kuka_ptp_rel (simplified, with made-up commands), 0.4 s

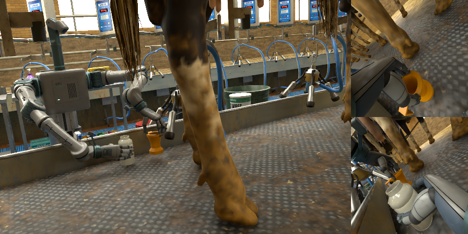R joints 75 6 53 44 55 -55 -35, 584 141 218, -46 85 -25, 88 48 1, 63, tips 16 6 123, 21 84 123, 4 83 123, -13 84 120, -28 78 107. L joints 96 47 70 88 -99 -85 115, 646 274 273, 0 0 -100, -77 -64 0, 54, tips 16 -12 122, 22 -79 123, 4 -82 123, -13 -76 119, -28 -96 101. Torso joints 728. Camera 1968 -396 664, -84 51 -21, 53 84 -9

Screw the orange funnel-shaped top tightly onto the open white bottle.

R: PTP_REL {A1 -0.09, A2 -0.08, A3 -0.01, A4 -0.15, A5 0.00, A6 -0.04, A7 0.01}
R: GRIP(48.1)
L: PTP_REL {A1 8.44, A2 -4.65, A3 1.12, A4 2.80, A5 13.01, A6 -17.07, A7 10.89}
L: GRIP(38.6)
L: SET_thumb({thumb_x -1.0, thumb_y -0.2, thumb_z -0.3})
L: SET_little({little_x 0.2, little_y -1.0, little_z -0.6})
